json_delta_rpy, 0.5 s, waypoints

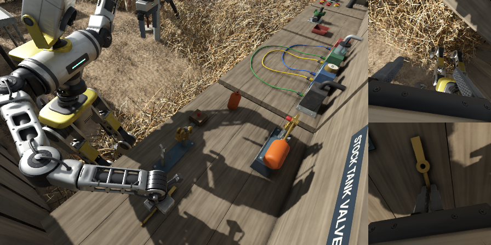R 573 -306 13, 0 0 -100, 93 -37 0, 7. L 277 293 360, 0 0 -100, 0 -100 0, 110. Base. Camera 676 -486 731, -15 63 -76, 95 32 8

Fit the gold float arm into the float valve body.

{"right": {"position": {"x": -2.0, "y": 32.8, "z": 152.8}, "rotation": {"roll": -9.1, "pitch": -21.9, "yaw": 1.7}, "grip": 0.00}, "left": {"position": {"x": 44.1, "y": -16.2, "z": -101.1}, "rotation": {"roll": -25.5, "pitch": -20.3, "yaw": -4.3}}, "base": {"forward": -0.1, "left": 0.0, "turn_left": 0.0}}
